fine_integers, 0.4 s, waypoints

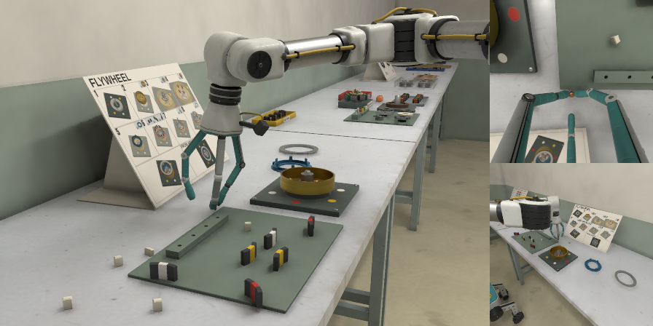R 656 -246 19, 14 -1 -99, 49 87 7, 35, tips 0 -11 200, 11 7 200, -41 24 200. Base. Camera 207 598 356, 39 -88 -26, -91 -41 0
65575,-24591,1854,7728,29007,479,3460,0,-1121,19957,1101,664,20010,-4070,2357,19979,0,0,0

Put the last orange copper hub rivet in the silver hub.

64092,-26652,6327,2960,29968,905,3099,0,-887,19885,880,333,19893,-4097,2385,19981,-5,-6,0
